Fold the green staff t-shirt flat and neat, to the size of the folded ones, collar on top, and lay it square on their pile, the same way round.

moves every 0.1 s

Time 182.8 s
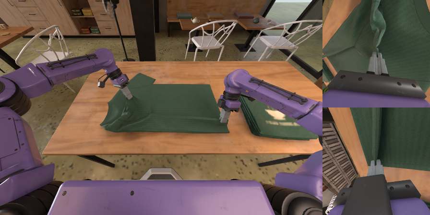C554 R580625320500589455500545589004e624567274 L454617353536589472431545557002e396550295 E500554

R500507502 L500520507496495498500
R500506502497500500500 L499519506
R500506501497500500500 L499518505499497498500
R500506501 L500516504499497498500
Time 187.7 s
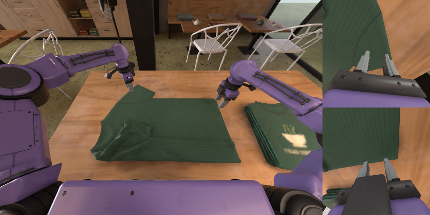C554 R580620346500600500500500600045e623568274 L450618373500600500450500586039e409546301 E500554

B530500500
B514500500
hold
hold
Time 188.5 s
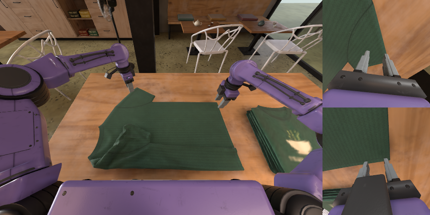C554 R580620346500600500500500600045e623568274 L450618373500600500450500586039e409546301 E500554

hold
hold
hold
R500501502 L501502503500498500500
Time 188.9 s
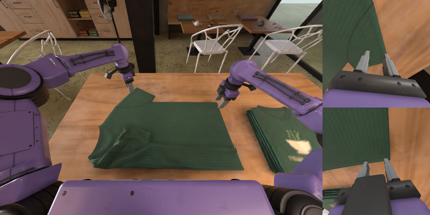C554 R580620346500600500500500600045e623568274 L450618373500600500450500586039e409546302 E500554

R501502503 L503503506500495500500
R501504505 L504505509500492500500
R502505506500500500497 L505506512500490500500
R502506507 L505508513500489500500
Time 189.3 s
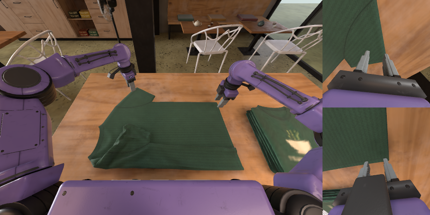C554 R581621348500600500500500600042e623568275 L452619377500600500441500581039e413547303 E500554

R502506507 L506509513500488500497
R502507508 L506509513500487500500
R502507507500500500497 L506510513500486500500
R502508507 L505510512501485500500
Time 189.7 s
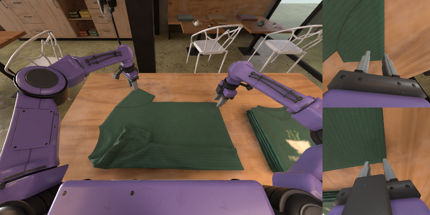C554 R581624351500600500500500600039e622569277 L454622381500600499429501571036e419550306 E500554

R502509506 L504511511501485500500
R501510505 L503512508501485500500
R500510503 L502512507500487500500
R500510503 L502512504500491500500
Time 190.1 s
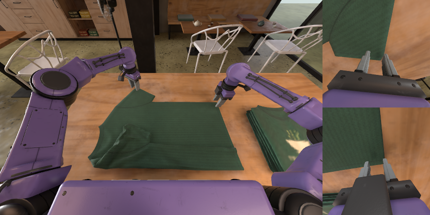C554 R582627353500600500500500600039e621570278 L455627384500600500418500557036e423553308 E500554

R500510502 L501511503500494500500
R500510502 L501511502
R499510501 L500511502500498500500
R500509500 L500510502
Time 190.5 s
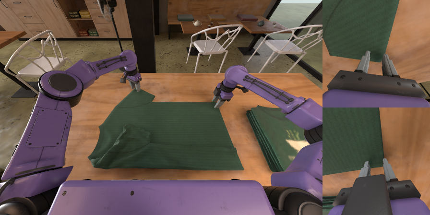C554 R582631353500600500500500600039e621571279 L455631385500600500416500554036e425556309 E500554

R500508500 L500509501500498500500
R500507500 L500507501
R500506500 L500506500
R500504500500500500497 L500504500
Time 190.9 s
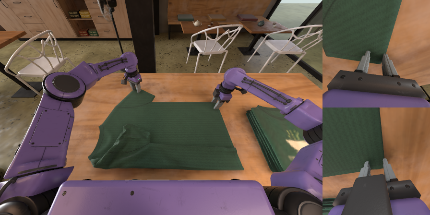C554 R582633353500600500500500600038e621571279 L455633385500600500415500552037e426557310 E500554

R500503500500500500509 L500502500500500500497
L500502500500500500496
hold
L500501500500500500503
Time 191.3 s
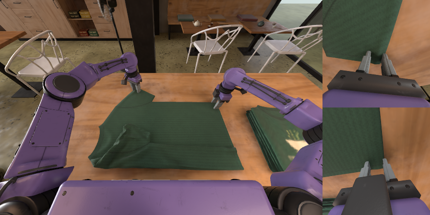C554 R582633354500600500499500600038e621571280 L455633385501600500415501552033e426558310 E500554

hold
hold
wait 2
R500502499500500500495 L501502500500500501496
R500502498500500500490 L501502500500500501491
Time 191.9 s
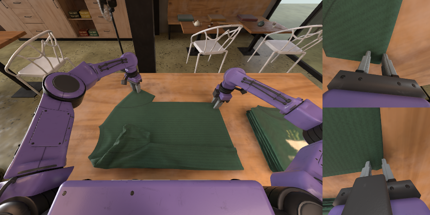C554 R582633353500600500499500600028e621571279 L455633385500600500415500552026e426557310 E500554

R500502497 L502502499
R500503497500501500497 L502502499500500500497
R500503497 L503502498
R500503497500500500496 L503502499500500500496
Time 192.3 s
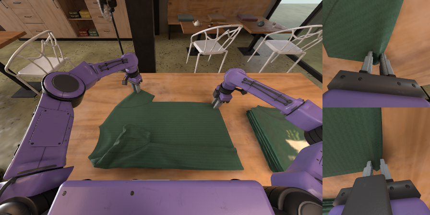C554 R582633352500600500500500600021e621571279 L456633385500600500415500552019e426557310 E500554

R500503497 L503502499
R500503497500500500495 L503502499500500500496
R501503497 L503502498
R501503497500500500496 L503502499500500500496
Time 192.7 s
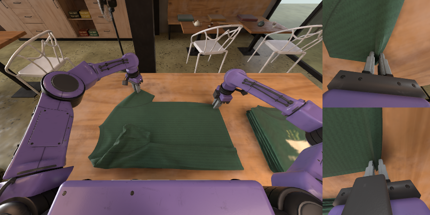C554 R582633351500600500500500600012e622571278 L457633384500600500415500552011e426557310 E500554

R501503496 L503502499e498503500
R500503497500500500494 L503502499500500500494
R500503497499500500494 L503502498500500500494
R500503497 L503502498
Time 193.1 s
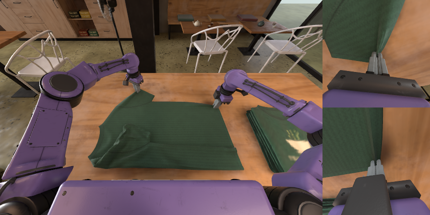C554 R582633350500600500500500600005e622571277 L458633384500600500415500552004e425557310 E500554

R500503496
L503502499
R501503498500500500490
hold
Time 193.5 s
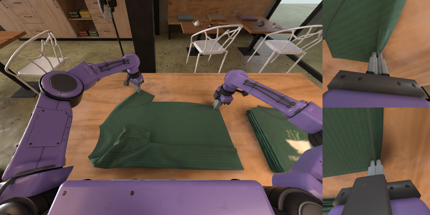C554 R582633350500600500500500600004e622571277 L458633384500600500415500552004e425556310 E500554

hold
R501501499 L501497500500500499500
R501499499 L501492499501500499500
R500496499 L501486499503500498500
R500494499 L500482498504501498500
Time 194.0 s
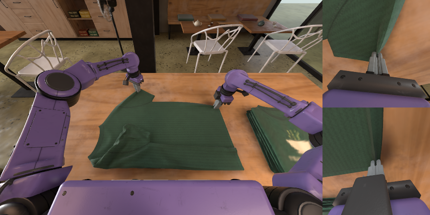C554 R582632349500600500500500600004e622571276 L459631383501600502415500552004e424554308 E500554

R500492499 L500480498504501497500
R500492498 L499480497504501497500
R500492498 L500479497504501497500
R500493498 L500478496505501497500
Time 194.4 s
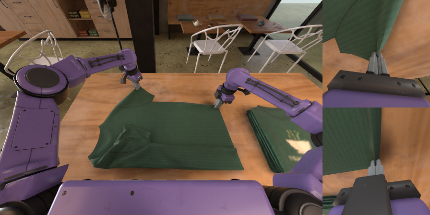C554 R582630349500600500500500600004e623570276 L458624382504600507415500553004e419549306 E500554

R500492499 L501476495505502497500
R500492498 L500476493505502497500
R500492497501500500500 L500476491505503496500e479487487
R500493497e503503496 L499475489505504496500
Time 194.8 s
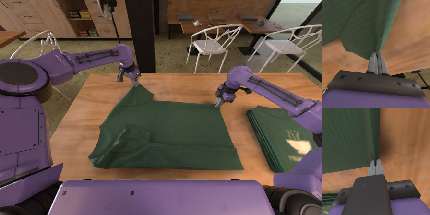C554 R582627348500600500500500600004e623569275 L459616380508599513417500555004e413543302 E500554

R500493496e503503495 L500475487506504496500
R500493496501500500500e502501496 L500474486506504496500
R500493495502500500500 L500476484506505496500
R500493495502500500500 L500476483506507496500
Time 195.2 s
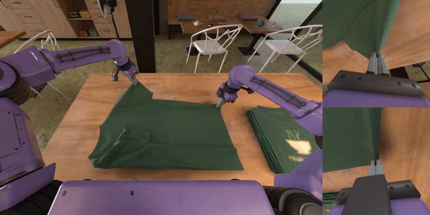C554 R582625347500600502500498600004e624569273 L459607375514597520420500560004e405538296 E500554

R500492494503500500500 L500476480506508496500
R500492494 L500476479506509496500
R500493493503500500500 L500477477506509496500
R500494493503500500500 L499479476506510497500
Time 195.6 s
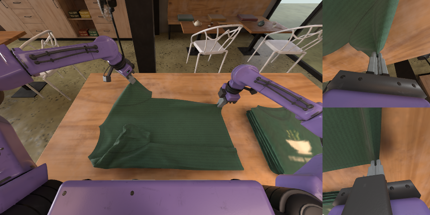C554 R582622345500600505500495600004e625569270 L459599368521594526426498567004e396536288 E500554

R500495492503500500500 L500481474506511497500
R500495492503500500500 L500482473506513497500e474507479
R500495492504500500500 L500484473505515496500
R500495492504500500500 L499486472505517497500
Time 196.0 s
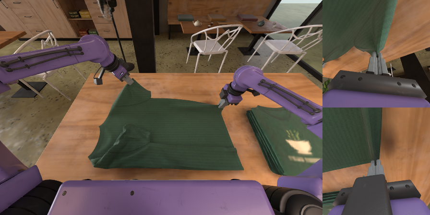C554 R582620342500600509500491600004e627569267 L459592359529591529437495577004e387537280 E500554

R500496492504500500500 L499488472504518497500
R500497492504500500500 L500489472504520497500
R500497491504500500500 L500491473503521498500
R500498492505500500500 L500493473502522498500
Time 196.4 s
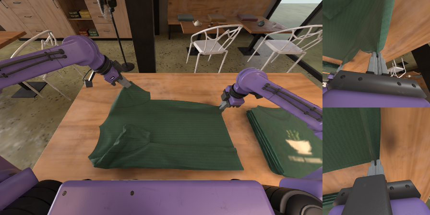C554 R582619339500599514500486599004e629569262 L458588349539588526456493590004e380541274 E500554

R499498492504500500500 L500494473502522498500
R500499492504500500500 L500496474502522498500
R500499492504499500500 L500498476502521499500
R501499493504500500500 L500499477502521500500
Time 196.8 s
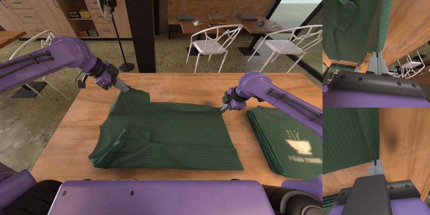C554 R582619336500598519500481598004e630569257 L459587340546587518481490598004e376546270 E500554

R500500494504500500500 L500500478502520500500
R500500494503500500500 L500500479502519500500
R500500495503500500500 L500501481501517500500
R500500495503500500500 L500501483501516501500
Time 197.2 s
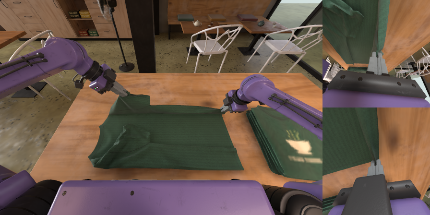C554 R582619334500597523500477597004e631570254 L459587333549587509504488599004e374548267 E500554

R500501495503500500500 L500501485501514501500
R500501496 L500501487501512500500
L500501491501508500500
R500500499501500500500
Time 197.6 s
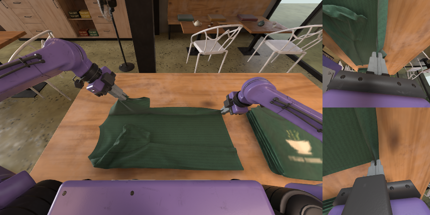C554 R582619333500597525500475597004e631570251 L459587328550587503519486597004e373549267 E500554

hold
hold
hold
hold
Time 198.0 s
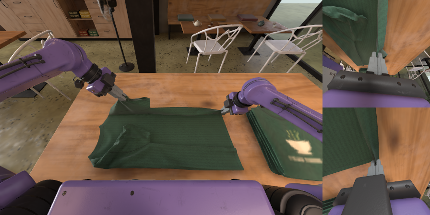C554 R582619333500597526500474597004e632570251 L459587328550587502520486597004e373549267 E500554

hold
hold
hold
hold
hold
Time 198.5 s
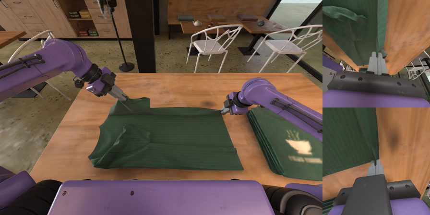C554 R582619333500597526500474597004e632570251 L459587328550587502520486597004e373549267 E500554

R500500501 L500500501 B499500500
R500500503 L500500503 B497500500
R500499505 L500500505 B495500500
R500499507 L500500507 B493500500
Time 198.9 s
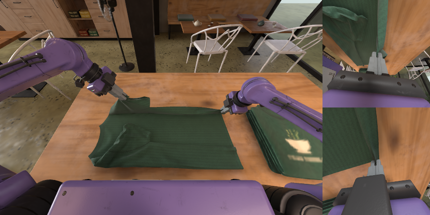C554 R582619334500597526500474597004e631570252 L459587329550587502520486597004e373549268 E500554

R500499510 L500500509e503501507 B491500500
R500500512 L500500512 B489500500
R500500514 L500499514 B488500500
R500500516 L500499516 B486500500
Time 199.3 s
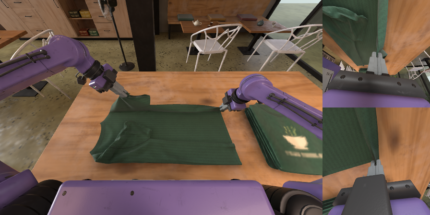C554 R582619338500597525500475597004e631570256 L459587333550587502520486597004e375548271 E500554

R500500518 L499499517 B485500500
R500500518 L499500518 B484500500
R500499519 L499500519 B483500499
R500499520 L500500520 B483500499
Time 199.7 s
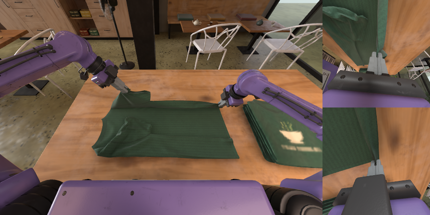C554 R582619345500597525500475597004e629569261 L458587340550587502520486597004e377547274 E500554

R501499520 L501500520 B483500500
R500500520 L500500520 B483500500
R500500520 L500500519 B483500500
R499500518e495503514 L499499518 B484500500
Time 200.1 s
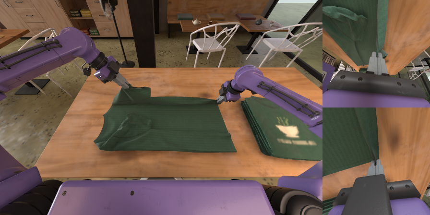C554 R582619352500597525500475597004e627568267 L458587347550587502520486597004e381546279 E500554

R500499517 L500499517 B485500500
R500500516 L500500517 B486500500
R501500515 L500500515 B488500500
R500500512 L500500512 B490500500
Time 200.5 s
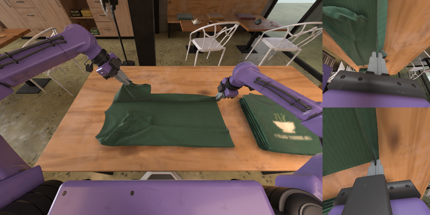C554 R582619357500597526500474597004e625569271 L458587352550587502520486597004e384545282 E500554

R500500510 L500500510 B492500500
R500500508 L500500508 B493500500
R500500506 L500500506 B495500500
hold
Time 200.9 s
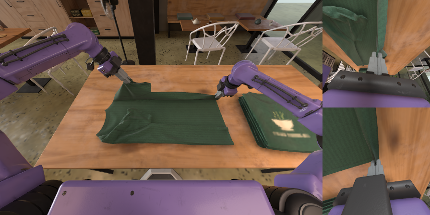C554 R582619360500597526500474597004e624569273 L459587355550587502520486597004e385545284 E500554

hold
hold
hold
R500500498501500500500 L500500495501503500500
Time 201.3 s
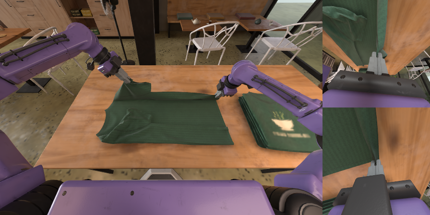C554 R582619360500597526500474597004e624569273 L459587355550587502520486597004e386545283 E500554

R500500497502500500500 L500501490502506501500
R500500496503500500500 L500502486502509501500
R500500495503500500500 L500503484502510501500
R500500494504500500500 L500504482503512501500
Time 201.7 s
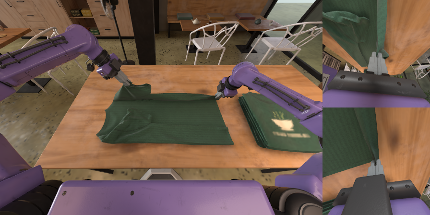C554 R582619359500596529500471596004e625569271 L459588351549587499530484594004e384545282 E500554

R500501494504500500500 L499505481503513501500
R499501494505500500500 L500506479504515502500
R500501493505500500500 L500507478504515502500
R500502493505500500500 L500509477505515502500
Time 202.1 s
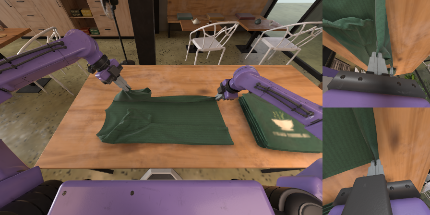C554 R582619356500594534500466594004e627570268 L459590343547588496546480587004e382547280 E500554

R500502493505500500500 L500511477505514502500
R500503493506500500500 L499513476505513502500
R500504493506500500500 L499515476506512502500
R500506493506500500500 L500516476506511502500
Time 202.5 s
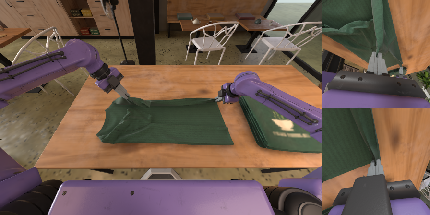C554 R582621354500592540500460592004e629570263 L458595335544590495559476577004e378549276 E500554

R500506493506500500500 L500518477507510502500
R500506493506500500500 L500519478507509502500
R500506494506500500500 L500521479507508502500
R500506494506500500500 L500521480507507502500
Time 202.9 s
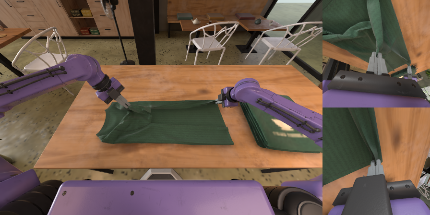C554 R582623352500588547500453588004e630571258 L458602327541591498568471568004e375552272 E500554

R500507494506500500500 L500522482507506502500
R500507495505500500500 L500523484507506502500
R500506495505499500500 L500523485507505502500
R500506497504499500500 L500522487507504502500e493514491
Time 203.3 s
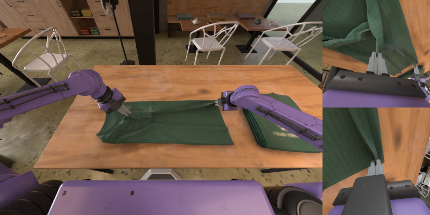C554 R582625350500585552500448585004e631572254 L458610322539592503573467560004e372556268 E500554

R500506497504500500500 L500521489506503502500
R500506497503500501500 L500520491506502502500
R500506497503500500500 L500519492505502502500
R500505498503500500500 L500518493505502501500
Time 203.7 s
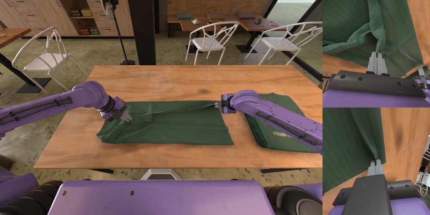C554 R582627349500584555500445584004e631572252 L459616319537592508575465556004e370560266 E500554

R500505498 L500516494505502501500
R500504499502500500500 L500515495504501501500
R500504499502500500500 L500512496503501501500
L500508498502501501500
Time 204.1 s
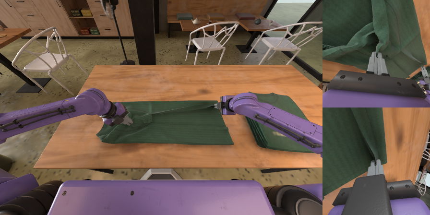C554 R582629349500582557500443582004e632572251 L459622317536592512576463553004e369562264 E500554

hold
hold
hold
L500502498
R500500500500500500516 L500504497500500500514
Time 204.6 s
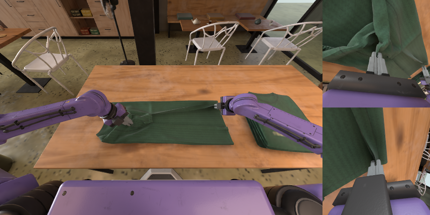C554 R582629348500582557500443582010e632572250 L459623316536592513577463552004e369562264 E500554

R500499501 L501504498
R500498503500500500520 L503501500500500500530
R500497505 L504499502
R500497505500500500510 L505498503500500500509
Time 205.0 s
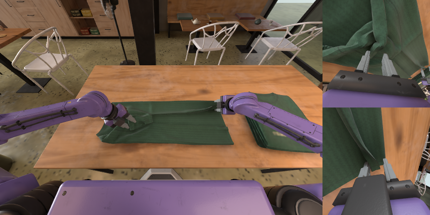C554 R582628350500582558500442582050e632572251 L460623316536592513577463552045e369562265 E500554

R500497505 L504498503
R500498503 L503498502
R500499499498500500500 L499498500499500502500
R500499494495500500500 L494499499498500504500
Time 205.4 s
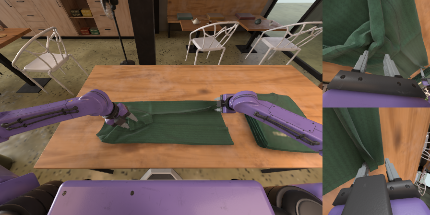C554 R582627350500583556500444583050e631572252 L460623317535593512577464552045e370561266 E500554

R500500489492500500500 L490498497497501506500
R500499486490500500500 L488498496497501508500
R500498484488500500500 L486496496496501510500
R500497482487500500500 L485495496495501511500
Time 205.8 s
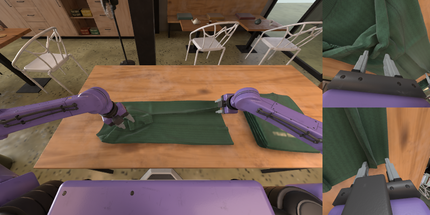C554 R582627345500589546500454589050e631572252 L456622316526596508581474553045e371559267 E500554

R500496481485500500500 L485493497495500511500
R500495480484500500500 L486492498495498511500
R499491480483500500500 L488490499496495510500
R499488480483500500500 L489489500496492509500
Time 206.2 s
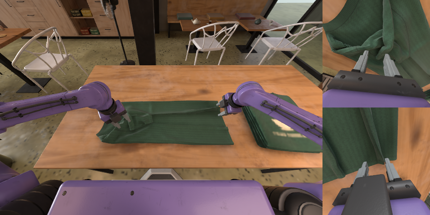C554 R582625338500596529500471596050e631571254 L451619315513599503581487557045e372555269 E500554

R498483481484500500500 L490487501497490508500
R498480482484500500500 L491485502498490507500
R498478484485500500500 L492484502498491506500
R498478486486500500500 L494484502498492506500e505490504
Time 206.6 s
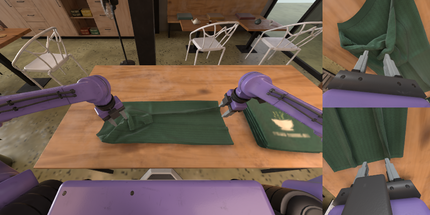C554 R581618332500599511500489599050e630569258 L448614316505600501575495566045e374551270 E500554

R498480489489500500500 L495486502498493505500
R498483491491500500500 L497489502499494504500
R499489494494500500500 L498493501
hold
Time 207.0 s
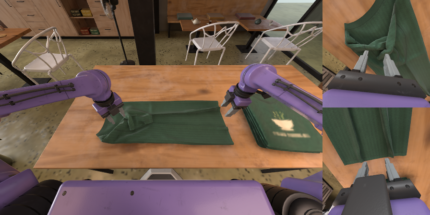C554 R580613329500600501500499600050e629567261 L447610316501600500571499571045e376548271 E500554

L500499500
R500500500
hold
R500500501500500500496 L500500499
R500500505501500500500 L499502496498499499500
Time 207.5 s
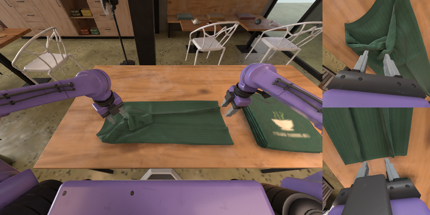C554 R580612329500600500500500600046e629567261 L447610316501600500571499571045e376548271 E500554

R499500510502500500495 L499503492497498497500
R499501515 L499505488496497495500
R498501517503500500494e496503512 L499505487495497494497
R499502519503500499500 L498506486494497494500
